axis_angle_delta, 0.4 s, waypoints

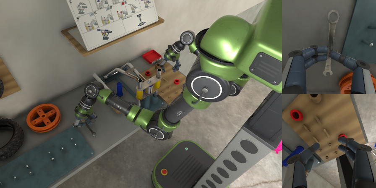R 455 -126 104, 0 0 -100, -54 -84 0, 48, tips 0 -33 145, 12 32 146, -12 32 146. L 518 449 26, 1 6 -100, 6 100 6, 4, tips 0 11 128, 12 -11 131, -12 -11 131. Base. Camera -62 656 960, 44 -46 -77, -69 -72 4

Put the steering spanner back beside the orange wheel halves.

right position: 0.0 0.0 -0.1; gripper: 4.8; thumb: 0.0 0.0 0.0; index: 0.0 0.0 0.0; middle: 0.0 0.0 0.0
left position: 11.0 -0.3 -1.2; rotation: 1.00 0.01 0.04 0.4; gripper: 0.0; thumb: 0.0 -0.6 -0.4; index: 0.0 0.3 -0.2; middle: 0.0 0.5 -0.3
base: 0.0 0.0 0.0
